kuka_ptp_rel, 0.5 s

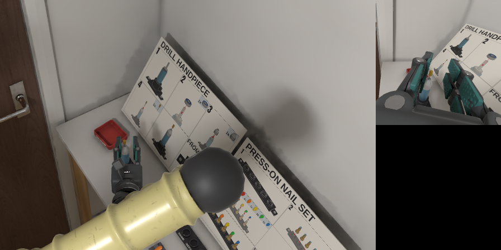R joints 126 30 13 134 -47 65 -26, 663 -103 176, 76 63 -15, 64 -77 1, 32. Torso joints 700. Camera -33 -706 1505, 52 31 -80, 58 -81 7

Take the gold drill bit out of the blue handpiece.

PTP_REL {A1 -6.68, A2 -0.29, A3 1.46, A4 -3.89, A5 -5.88, A6 7.30, A7 0.33}
